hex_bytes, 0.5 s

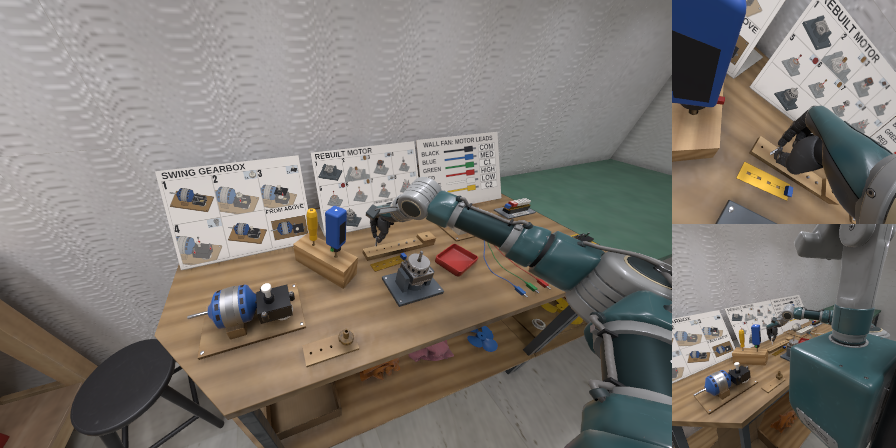R 123 430 523, -2 100 5, -36 -5 93, 0, tips 15 36 124, 16 58 125, 7 44 72, -10 40 64, -21 39 58. Base. Head -9 36. Camera 1364, 0 59 81, 100 0 0

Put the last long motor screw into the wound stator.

6604D04A97F47E2C8BFFF800800800800800800800800800800800800800800800800800800800800
